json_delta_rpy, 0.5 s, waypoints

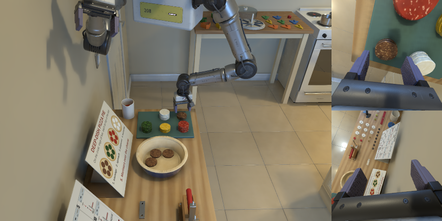R 609 22 727, 64 32 -70, 69 -63 35, 94. L 40 111 75, 0 0 -100, 58 -81 0, 69. Base. Camera 1296 525 1044, -74 -30 -60, -39 92 1

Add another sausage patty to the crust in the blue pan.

{"left": {"position": {"x": -2.4, "y": 0.4, "z": -25.8}, "rotation": {"roll": 0.0, "pitch": 0.0, "yaw": -0.1}, "grip": 0.69}, "base": {"forward": 0.0, "left": -0.1, "turn_left": 0.0}}
